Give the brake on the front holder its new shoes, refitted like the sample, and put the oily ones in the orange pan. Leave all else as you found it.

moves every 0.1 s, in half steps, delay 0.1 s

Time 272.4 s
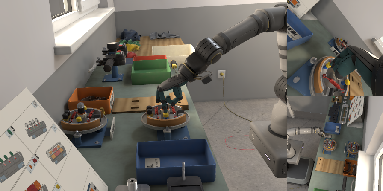C520 R507590479486599500401486500000t518537568i515540604m505537563e609532516

R440492542
R456504531
R473510521
R488508510
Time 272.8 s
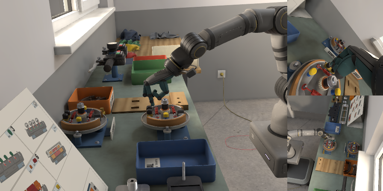C520 R497588486487599500401487500000t518537568i515540604m505537563e601534517

hold
hold
hold
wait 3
R500508502
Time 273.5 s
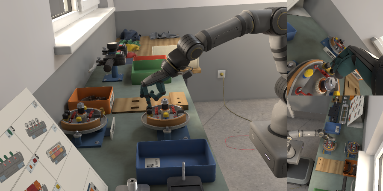C520 R496589487486599500401486500000t518537568i515540604m505537563e601534517

R500516500
R500520500
R500520500
R500518502500498500500i500501500
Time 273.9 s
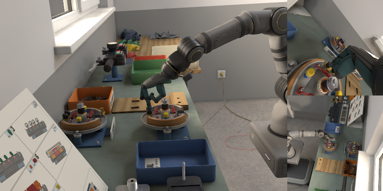C520 R496591487486599500401486500000t518537568i515540604m505537563e601534517

R500524502
R500528502
R500532502i500500501
R500532502i500502501
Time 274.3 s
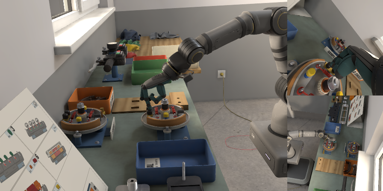C520 R496591487484599499401484499000t518537568i515539604m505537563e601534517

Ri500501500
Ri499503501
Ri499505502
hold
R499530504i499503501
Ri499504501
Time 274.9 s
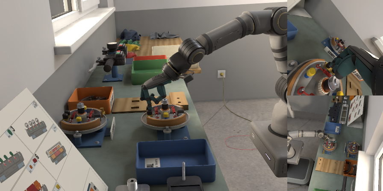C520 R496591487484599499401484499000t518536568i515538604m505537563e601534517

R499528504
R499510504
R499492506
R499482522i499505502
R500478539
R501484541i499503501
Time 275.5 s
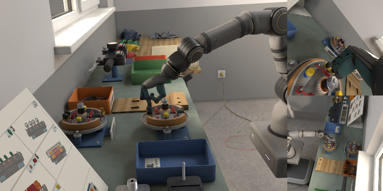C520 R496591488486599500401486499000t518536568i515539604m505537563e601534517

R499496533i500499500
R498502518
hold
hold
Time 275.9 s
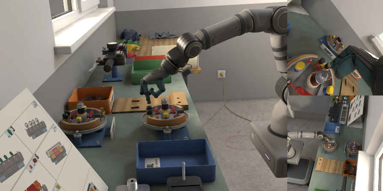C520 R496589493486599500401486499000t518537568i514541605m505537563e603533518

hold
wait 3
R500508502
R502516502500502500500
R502520502
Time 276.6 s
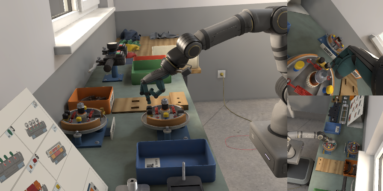C520 R496590494486599500401486499000t518537568i514540605m505537563e602533518

R500518500
R500518500
R500524500
R500528500
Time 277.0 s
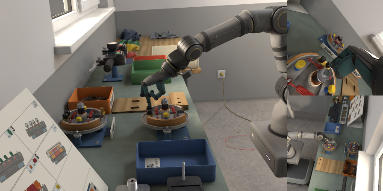C520 R496591494485599500401485500000t518537568i515540604m505537563e602533518

R500532502i500501500
R500532502
Ri500501500
Ri500502501
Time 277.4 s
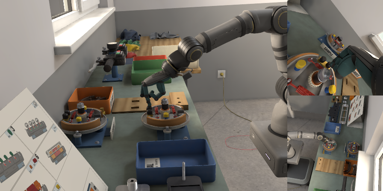C520 R496591494484599499401484500000t518537568i515540604m505537563e602533518

Ri499503501
hold
Ri500501500
Ri500501500
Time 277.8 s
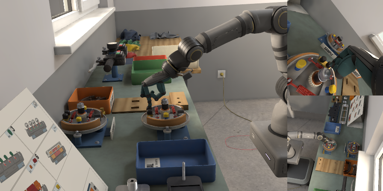C520 R496591494484599499401484500000t518537568i515539604m505537563e602533518

R500526502i500501500
R500510502i500501500
R505490503i499503501
R525478518i500501500
R548470533i500501501
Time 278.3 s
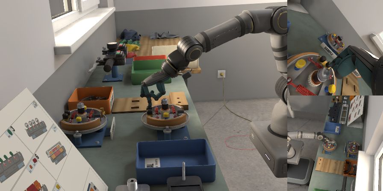C520 R496591494486599500401486500000t518536568i515539604m505537563e603533518

R562476542
R559492540
R543504530
R524510520
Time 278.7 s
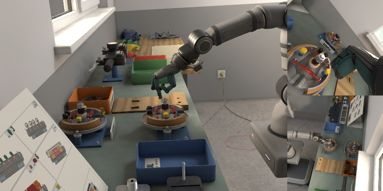C520 R506588501486599500401486500000t518537568i515540604m505537563e613531518

R512508509
R503506505
hold
hold
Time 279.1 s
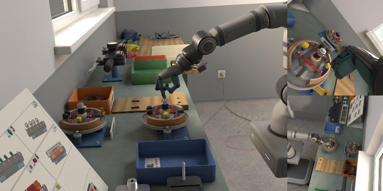C520 R508589502486599500401486500000t518537568i515540604m505537563e617530518

hold
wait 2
R500510500
R500518500
R500522500
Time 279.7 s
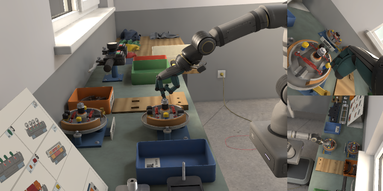C520 R508590502486599500401486500000t518537568i515540604m505537563e616530518

R500518502
R500518502i500499500
R500522502
R500528502
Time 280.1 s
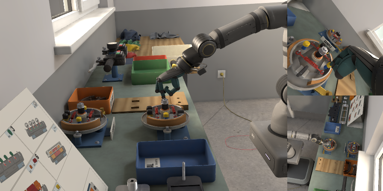C520 R508591502485599500401485500000t518537568i515539604m505537563e616530518

R501530504i499501500
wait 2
Ri500501500
Ri499503501
hold
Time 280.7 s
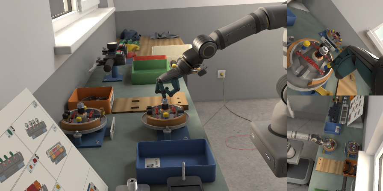C520 R508592502484599499401484500000t518536568i515538604m505537563e616530518

Ri499504501
Ri499502501
R499524504
R499508504
R503488503i499504501
R520460500500500492500
R539430498500500490500
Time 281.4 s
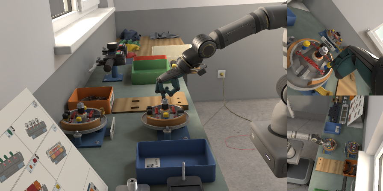C520 R508591502486599500401486500000t518537568i514540604m505537563e616530518

R561412493499500485500i500499500
R572410489500500484500i500497499
R572424489500498484500i500498499
R561442491501498486500i500499500
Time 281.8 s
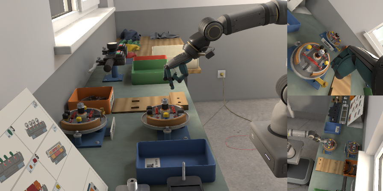C520 R518578501493600500400493500000t518537568i514541605m505537563e624530517

R544466495500500490500
R529484498500500492500i500499500
Ri500499500e510502492
hold
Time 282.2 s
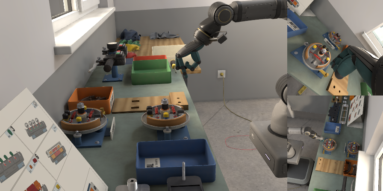C520 R527570500499600500400499500000t518537568i514540605m505537563e630530516

R500502502
Ri500501500
hold
hold
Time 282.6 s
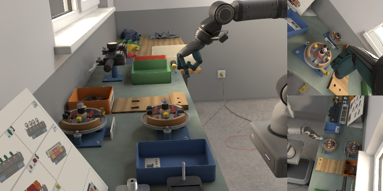C520 R528570500500600500400500500000t518537568i515539604m505537563e631530515

Rt499501506i499509503m500500503
Rt498494524i499525505m499504519
Rt496474536i500538503m498524537
Rt496455529i502540499m498544537
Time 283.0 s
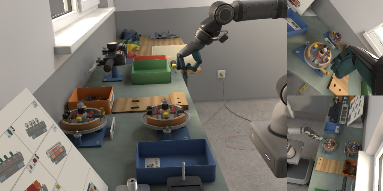C520 R528570500500600500400500500000t517536582i514553608m505537574e631530515

Rt497462515i504530496m499545523
Rt499474501m500533507
Rt499488498m500517501
hold
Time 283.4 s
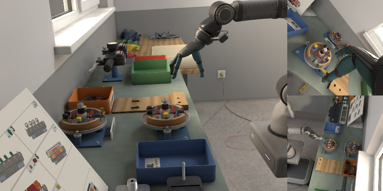C520 R528570500500600500400500500080t513494604i517588605m503585605e631530515

hold
hold
hold
hold
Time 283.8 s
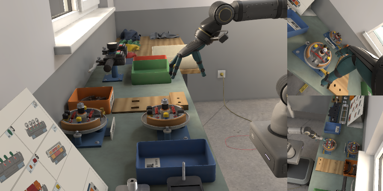C520 R528570500500600500400500500081t512489603i518589604m503590606e631530515

hold
hold
hold
hold
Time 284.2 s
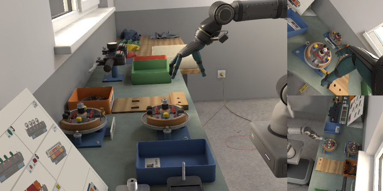C520 R528570500500600500400500500081t512489603i518589604m503590606e631530515

done
